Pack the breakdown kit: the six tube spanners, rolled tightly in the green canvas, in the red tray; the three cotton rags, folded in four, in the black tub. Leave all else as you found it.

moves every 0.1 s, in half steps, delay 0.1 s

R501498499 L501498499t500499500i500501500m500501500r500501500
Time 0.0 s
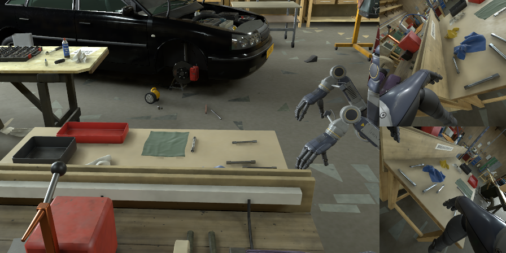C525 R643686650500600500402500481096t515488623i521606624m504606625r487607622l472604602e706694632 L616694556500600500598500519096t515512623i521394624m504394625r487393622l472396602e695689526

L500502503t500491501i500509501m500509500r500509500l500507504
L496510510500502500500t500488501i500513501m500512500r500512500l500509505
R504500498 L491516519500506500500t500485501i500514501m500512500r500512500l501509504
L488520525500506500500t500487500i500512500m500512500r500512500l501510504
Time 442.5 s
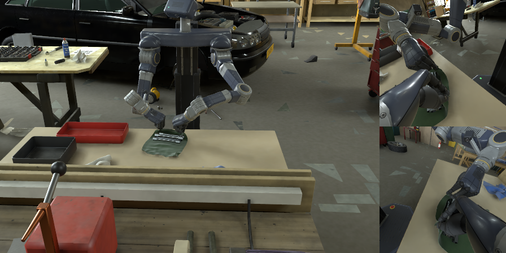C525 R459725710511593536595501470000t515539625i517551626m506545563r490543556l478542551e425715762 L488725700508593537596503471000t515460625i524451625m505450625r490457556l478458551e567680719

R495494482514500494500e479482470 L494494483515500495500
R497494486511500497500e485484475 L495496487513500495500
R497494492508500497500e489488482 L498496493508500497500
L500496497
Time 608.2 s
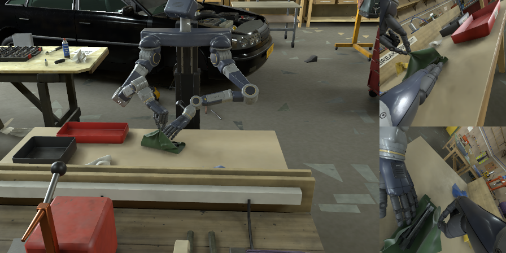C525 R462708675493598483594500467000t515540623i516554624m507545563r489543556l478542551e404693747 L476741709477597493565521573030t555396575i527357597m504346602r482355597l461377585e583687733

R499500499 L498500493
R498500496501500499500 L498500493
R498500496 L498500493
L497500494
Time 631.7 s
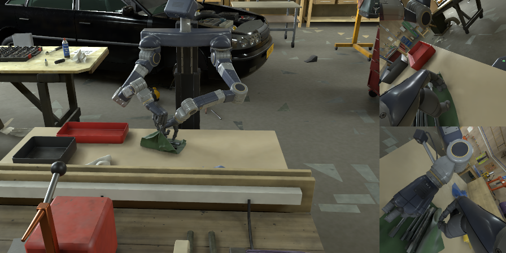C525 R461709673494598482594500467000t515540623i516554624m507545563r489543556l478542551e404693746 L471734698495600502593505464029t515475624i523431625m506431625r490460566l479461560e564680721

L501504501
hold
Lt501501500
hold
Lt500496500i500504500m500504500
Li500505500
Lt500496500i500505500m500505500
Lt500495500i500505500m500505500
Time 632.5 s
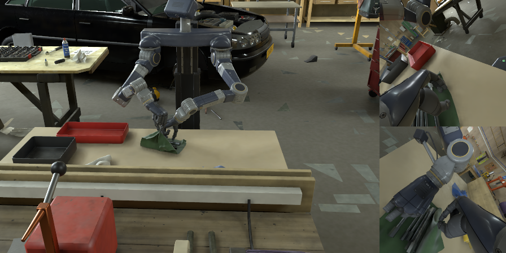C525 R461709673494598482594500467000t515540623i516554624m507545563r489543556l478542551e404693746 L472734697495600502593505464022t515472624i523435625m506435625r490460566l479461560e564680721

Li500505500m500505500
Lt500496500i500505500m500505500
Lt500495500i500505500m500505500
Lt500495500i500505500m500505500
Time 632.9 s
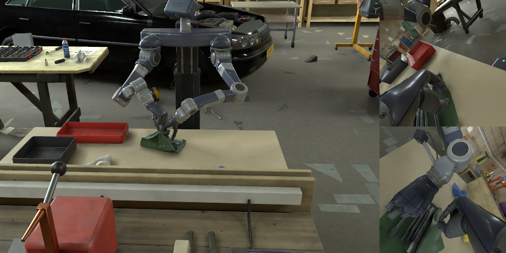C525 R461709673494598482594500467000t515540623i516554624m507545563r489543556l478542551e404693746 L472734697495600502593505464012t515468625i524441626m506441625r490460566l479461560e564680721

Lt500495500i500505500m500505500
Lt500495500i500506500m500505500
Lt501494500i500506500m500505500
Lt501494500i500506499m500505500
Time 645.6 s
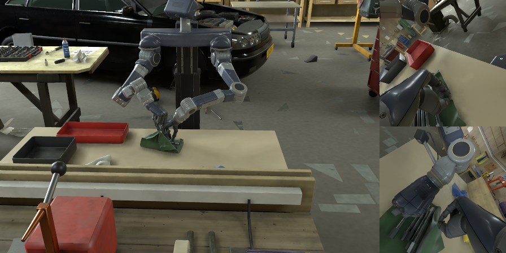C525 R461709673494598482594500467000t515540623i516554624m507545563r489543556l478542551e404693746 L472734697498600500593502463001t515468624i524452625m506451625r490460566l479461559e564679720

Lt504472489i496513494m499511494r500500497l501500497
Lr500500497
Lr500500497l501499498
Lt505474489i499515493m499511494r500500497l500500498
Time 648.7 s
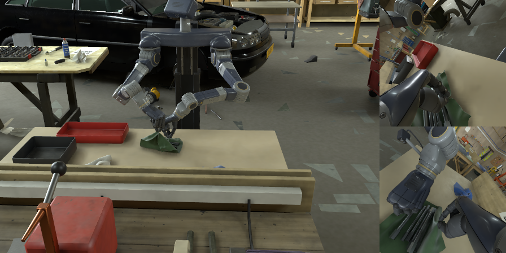C525 R460708668501600504594500467000t515540623i516554624m507545563r489543556l478542551e407686738 L471728693492598484593502464000t514464624i524455624m506454625r490457556l478459551e568678721

R498498496508500497500 L497492492489500503500
R497498494508500497500 L497492492487500505500
R498498496508500497500 L497492492489500506500e507496501
R498498496508500497500 L497494492490500505500
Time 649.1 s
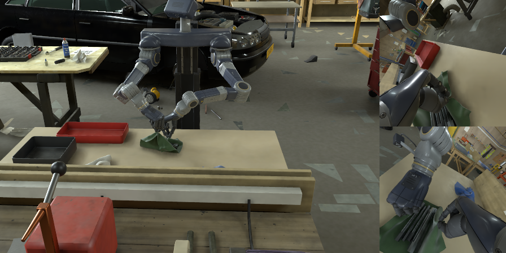C525 R459708667503599510594500467000t515540623i516554624m507545563r489543556l478542551e409683736 L470727691489597477593502464000t514464624i524455624m506454625r490457556l478459551e569678721

R498498496511500497500 L497494492489500503500
R498498496511500497500 L497494492487500505500
R498498496508500497500 L497494492487500505500
R498498496508500497500 L498496490489500503500
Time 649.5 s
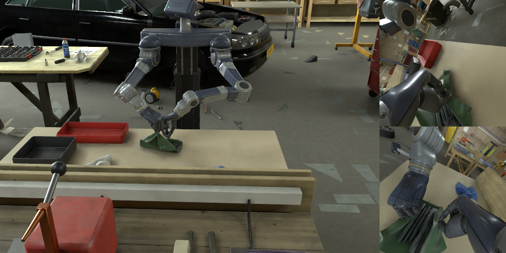C525 R459708666506598518594500467000t515540623i516554624m507545563r489543556l478542551e411681733 L469726688487594469593501464000t514464624i524455624m506454625r490457556l478459551e570678722

R500498497508500497500 L497496492490500505500
R500498497508500497500 L497496492490500505500
R499498499 L497496494492500503500
R500498500503500500500 L498498496494500503500
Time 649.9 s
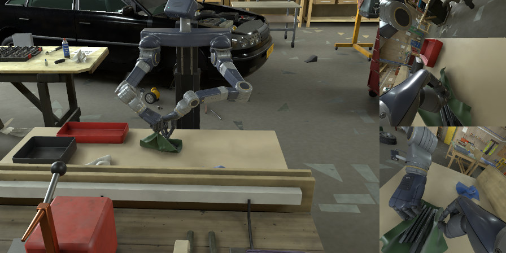C525 R458708665508597523594500467000t515540623i516554624m507545563r489543556l478542551e412678731 L468725686484591463593502464000t514464624i524455624m506454625r490457556l478459551e571679722

hold
hold
L500498503
hold
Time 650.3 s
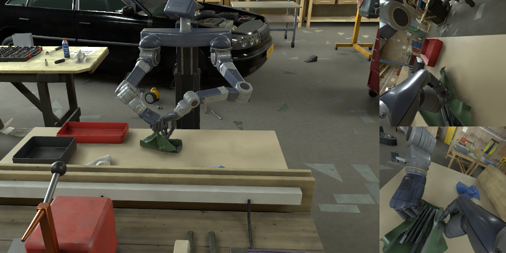C525 R458708665508597524595500467000t515540623i516554624m507545563r489543556l478542551e413678731 L468725685483591462593502464000t514464624i524455624m506454625r490457556l478459551e571679722

hold
hold
R500498503501500499500 L500498500
L500496500
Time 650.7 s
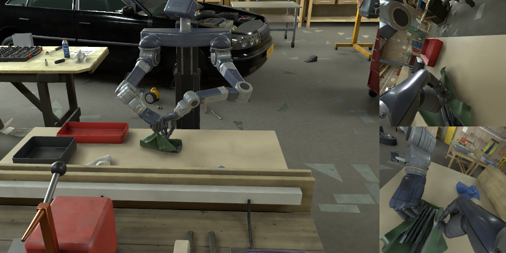C525 R458708665508597525594500467000t515540623i516554624m507545563r489543556l478542551e413678730 L468725685483591462593502464000t514464624i524455624m506454625r490457556l478459551e571679722

R500498500 L499494499499500499500
L498494496
L498494496497500500500
L498494496
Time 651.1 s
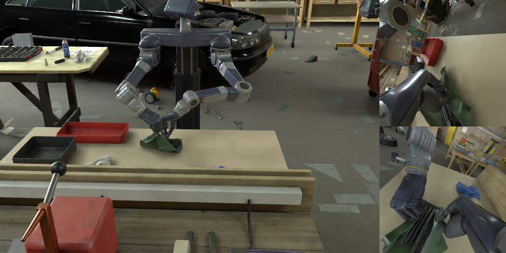C525 R458708665509596525595500467000t515540623i516554624m507545563r489543556l478542551e413677730 L467724684484591461593501464000t514464624i524455624m506454625r490457556l478459551e570678722

R500498503501500499500 L498494496
L498494496
L500494497499500501500
L500494497
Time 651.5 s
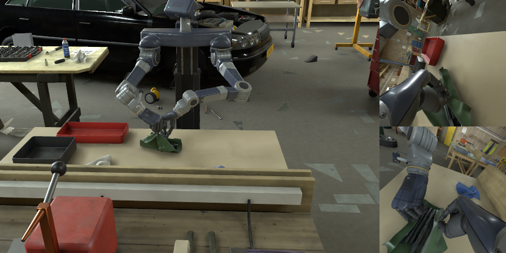C525 R458708665509596525595499467000t515540623i516554624m507545563r489543556l478542551e413677730 L467723683483590460593501464000t514464624i524455624m506454625r490457556l478459551e569678721

R501498501501500501500 L498494496
L498496496497500500500
L498496496
R499498501501502499500 L498496496
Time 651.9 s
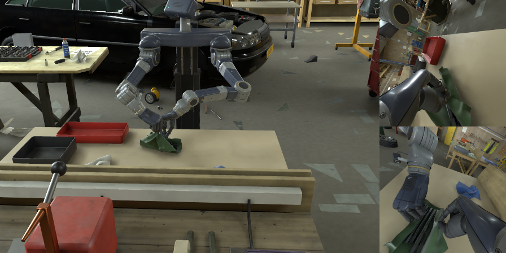C525 R458708664509596526595500467000t515540623i516554624m507545563r489543556l478542551e413677730 L466723681483590459593501464000t514464624i524455624m506454625r490457556l478459551e569678721

L497496494
L497496494
L498496496
L498496496499500501500
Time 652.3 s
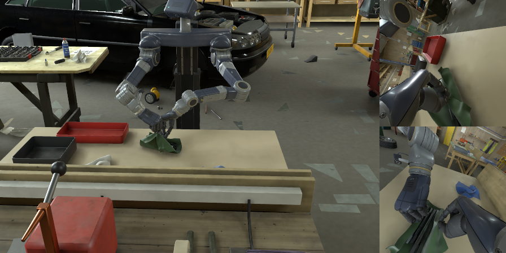C525 R458708664510596527594500466000t515540623i516554624m507545563r489543556l478542551e413677730 L466722680483590459593501464000t514464624i524455624m506454625r490457556l478459551e568677720

R501498501 L498496496
L498498496
R501498501503500500500 L498498496497500500500
L498496496
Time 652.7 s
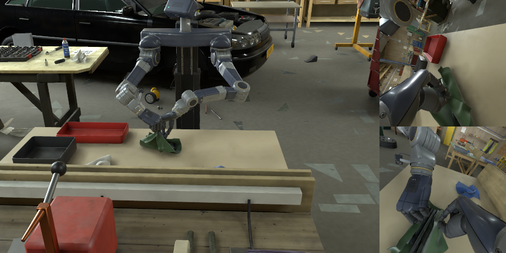C525 R458708664510596528594500466000t515540623i516554624m507545563r489543556l478542551e414676729 L465722678483589458593501464000t514464624i524455624m506454625r490457556l478459551e567677720

R500498503 Lt504472488
L500498500
L500498500
hold
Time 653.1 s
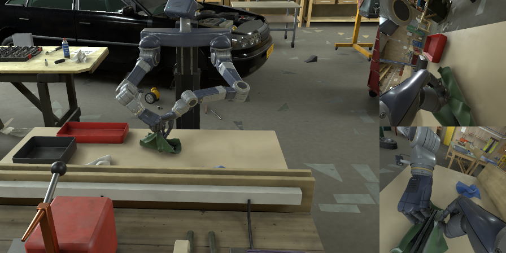C525 R458708664510595528594500466000t515540623i516554624m507545563r489543556l478542551e414676729 L465722678483589458593501464000t514464624i524455624m506454625r490457556l478459551e567677720

hold
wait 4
R501498501 L500500503
R501498501500498500500 L500502500503500500500
R500498500501498499500 L499504499
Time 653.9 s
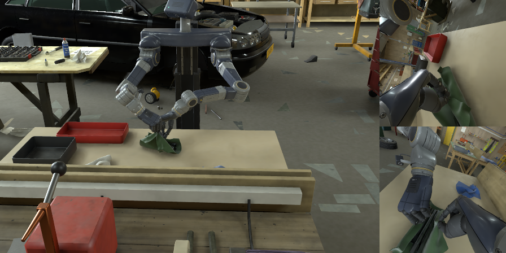C525 R458708664510595528594500467000t515540623i516554624m507545563r489543556l478542551e414676729 L465722677483589458593501464000t514464624i524455624m506454625r490457556l478459551e566677720

R500500500 L499504499504500498500
R501500501501500499500 L500504497
R501500501503500500500 L500502497503500500500
R500498500503500500500 L499504499504500498500e491494495
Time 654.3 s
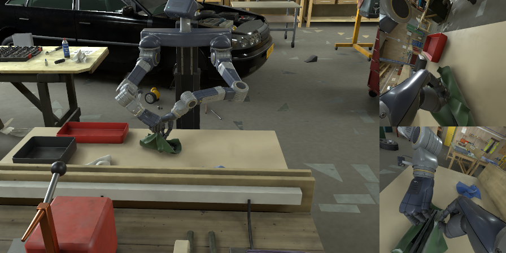C525 R458708664511595530594500467000t515540623i516554624m507545563r489543556l478542551e415675728 L464723677483590461593502464000t514464624i524455624m506454625r490457556l478459551e565678720

R500498500 L499506499504500498500
R500500500501500499500 L500504497504500498500
R500500500 L501504499
R500500500503500500500 L500504500503500500500
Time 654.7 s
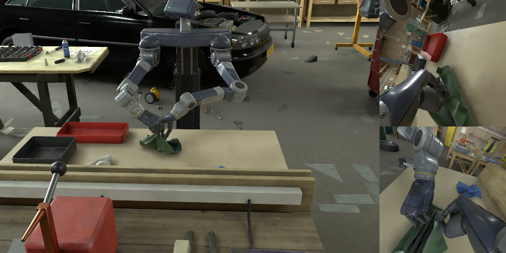C525 R457709663511594531595500467000t515540623i516554624m507545563r489543556l478542551e416674727 L464724676484592464593502464000t514464624i524455624m506454625r490457556l478459551e563677719

R501498501503500500500 L500506500504500498500
R501498501 L500504500
R499500501501500499500 L499502499501500499500
L501502499503500500500
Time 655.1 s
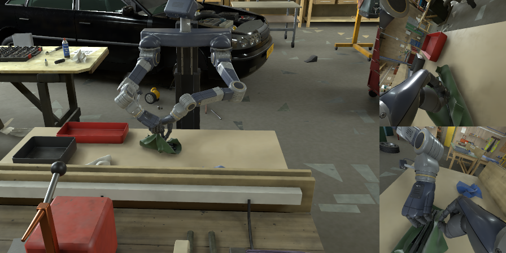C525 R457709662511594532595500467000t515540623i516554624m507545563r489543556l478542551e417673726 L464726675485593466593502464000t514464624i524455624m506454625r490457556l478459551e562677718

R501498501503500500500 L501502499
R501498501
hold
hold
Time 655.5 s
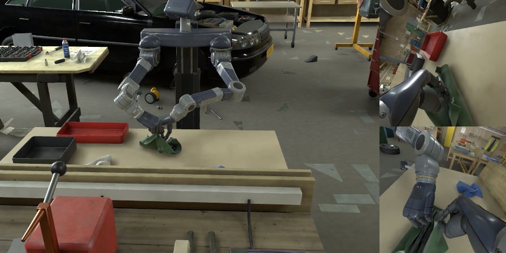C525 R457709662512593534594500467000t515540623i516554624m507545563r489543556l478542551e418672726 L464726675485593467593502464000t514464624i524455624m506454625r490457556l478459551e561677718

hold
hold
hold
hold
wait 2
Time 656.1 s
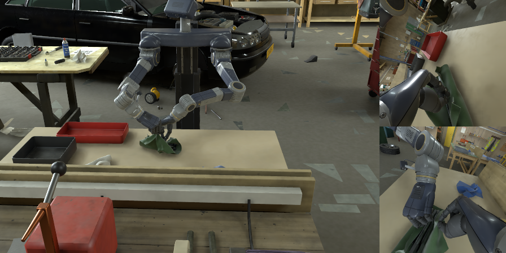C525 R457709662512593534594500467000t515540623i516554624m507545563r489543556l478542551e418672726 L464726675485593467593502464000t514464624i524455624m506454625r490457556l478459551e561677718

hold
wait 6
R500500503496500502500 L500498503501500499500t504473489i495510495m498512493
R500500500493500502500 Lt503483493i498502498m499503496r500501502l500501501
R497500497490500502500 L500498500501500499500t501499498i499489501m500489499r500504505l501501503
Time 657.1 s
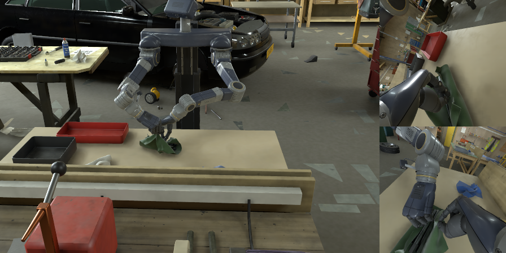C525 R457709662511594532595500467000t515540623i516554624m507545563r489543556l478542551e417673726 L464726675486594468593502464000t514464624i525455624m506453625r490457557l478459551e561677718

R497502497489500503500 L500498500503500500500t501508500i499481501m500482500r500502508l500501505
R498502496487500505500 L499498499504500498500t501511501i499482501m500483501r500501507l500501504
R498502496487500505500 Lt500509502m500490501r500500504
R498502496489500503500e490500505 L500498500503500497500t500503501i500496501m500497501r500500502l500500502
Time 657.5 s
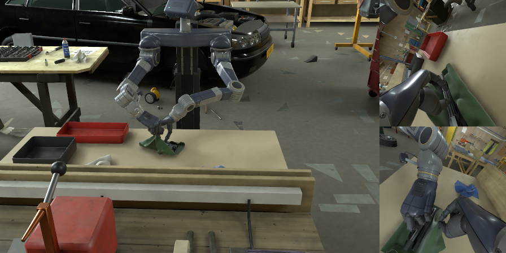C525 R456710660508597523595500467000t515540623i516554624m507545563r489543556l478542551e415675728 L463726674487595470593502464022t515472624i524434625m506434625r490460565l478460556e559676718

R497502497489500503500 L500498500504500498500
R498500496487500505500 L500496500i500501500m500501500r500500501l501500502
R498502496490500505500 L500498500503500500500
R499502499493500502500
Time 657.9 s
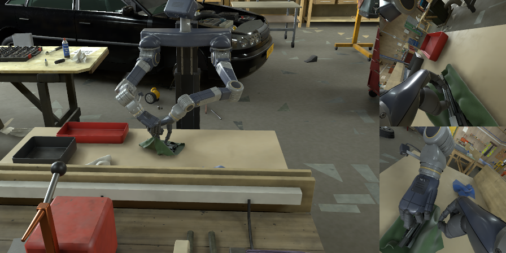C525 R456711658505599515595500467000t515540623i516554624m507545563r489543556l478542551e413676729 L463726674488595473593502464022t515472625i524435626m506434625r490460566l479460558e558676717

R500500500496500502500 L501498501501502499500l500500501
hold
R501498501
hold
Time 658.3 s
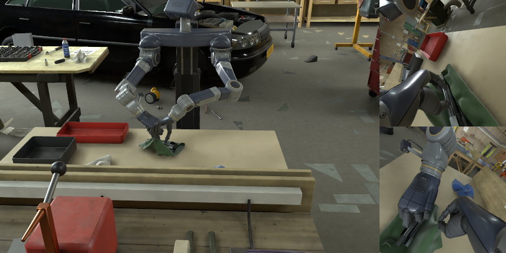C525 R455711658505599513595500467000t515540623i516554624m507545563r489543556l478542551e413676730 L463726674488596473593501463022t515472625i524435625m506435625r490460566l479460559e557675717

hold
hold
hold
hold
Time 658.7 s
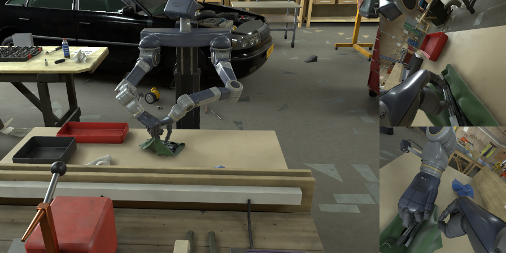C525 R455711658505599513595500467000t515540623i516554624m507545563r489543556l478542551e413676730 L463726674488596473593501463022t515472625i524435625m506435625r490460566l479460559e557675717

hold
hold
hold
L500496494501498499500
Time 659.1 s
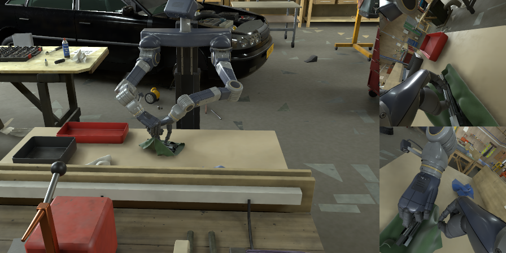C525 R455711658505599513595500467000t515540623i516554624m507545563r489543556l478542551e413676730 L463726674488596473593501463022t515472625i524435625m506435625r490460566l479460559e557675717

L497492486504498498500
L495488482507500498500
L498484482507500498500
L502478486
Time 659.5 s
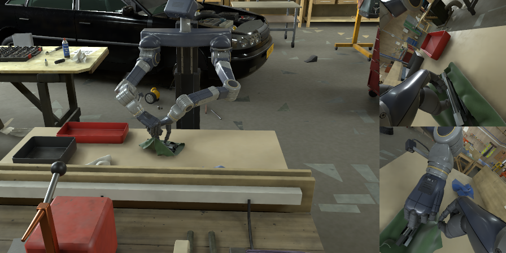C525 R455711658505599513595500467000t515540623i516554624m507545563r489543556l478542551e413676730 L463724670490597478593501464022t515472625i524435625m506435625r490460566l479460559e552673716

L509474490
L518478495
L525482496
L530486497e520492499
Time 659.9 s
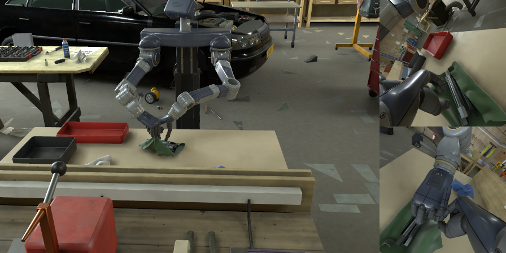C525 R455711658505599513595500467000t515540623i516554624m507545563r489543556l478542551e413676730 L467719668490597478593502464022t515472625i524435625m506435625r490460566l479460559e554671715

L528490499e521490501
L530492500
L530494500
L531494499
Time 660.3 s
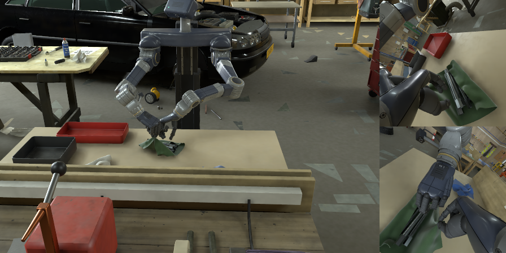C525 R455711658505599513595500467000t515540623i516554624m507545563r489543556l478542551e413676730 L472718667490597478593502465022t515472625i524435625m506435625r490460566l479460559e560670716

L530492500
L530492500
L531492499499500501500
L530492500
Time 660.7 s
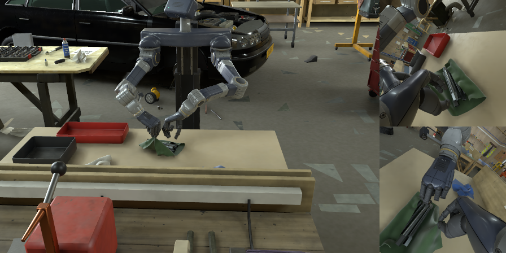C525 R455711658505599513595500467000t515540623i516554624m507545563r489543556l478542551e413676730 L479716667489597477593502464022t515472625i524435625m506435625r490460566l479460559e565671717

L530492500
L530492500
L530492500
L527492500
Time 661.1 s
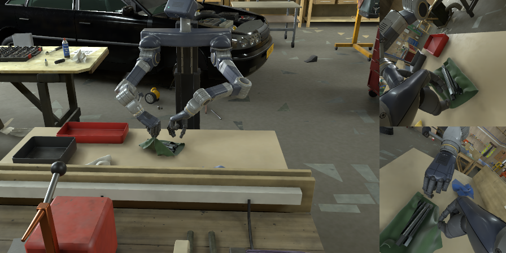C525 R455711658505599513595500467000t515540623i516554624m507545563r489543556l478542551e413676730 L485715666489597477593502464022t515472625i524435625m506435625r490460566l479460559e569671718

L527494500499500499500e514492502
L520494502
L513496501
hold
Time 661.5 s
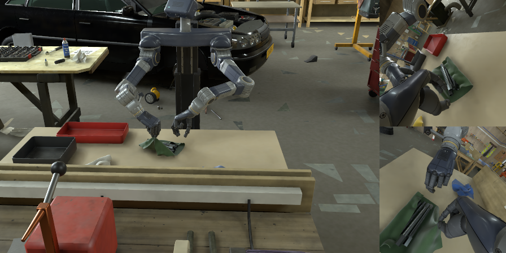C525 R455711658505599513595500467000t515540623i516554624m507545563r489543556l478542551e413676730 L489714666490597476593501464022t515472625i524435625m506435625r490460566l479460559e572670719

L501498501
hold
hold
L496502504t500495500i500505500m500504500
L490504507501500501500t500495499i500502499m500502499
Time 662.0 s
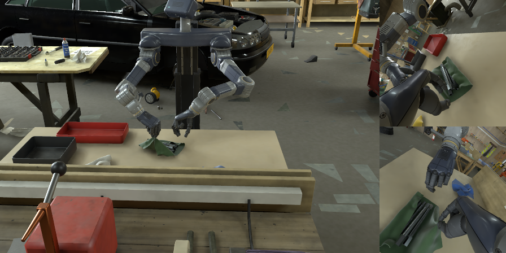C525 R455711658505599513595500467000t515540623i516554624m507545563r489543556l478542551e413676730 L489714666490597476593501464020t515471625i524436626m506436625r490460566l479460559e572670719

L483508509503502500500t501487496i499507498m500506498r500500498l500500498
L481508509t500498500i500502500m500501500r499500500l500501500
L481508509504500498500t501491497i499505499m500505498r500500498l501500499
L482510511t501484494i499509497m500508497r500500497l501499498
